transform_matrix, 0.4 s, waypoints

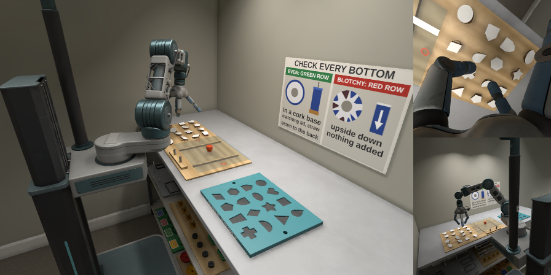R 435 321 153, -11 6 -99, 24 97 4, 37, tips 0 -28 157, 124 0 138, 0 28 158, -124 0 138. Base. Camera 25 -924 558, 39 83 -40, 90 -43 -1
matrix: -0.964 0.242 -0.105 0.435 0.237 0.969 0.064 0.321 0.118 0.037 -0.992 0.153; gripper: 0.037; thumb: 0.000 -0.028 0.157; index: 0.124 0.000 0.138; middle: 0.000 0.028 0.158; ring: -0.124 0.000 0.138
base: 0.000 0.000 0.000

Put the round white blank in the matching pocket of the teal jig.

matrix: -1.000 -0.017 -0.008 0.355 -0.019 0.954 0.298 0.223 0.002 0.298 -0.955 0.087; thumb: 0.000 -0.028 0.158; index: 0.124 0.000 0.137; middle: 0.000 0.029 0.158; ring: -0.124 0.000 0.137
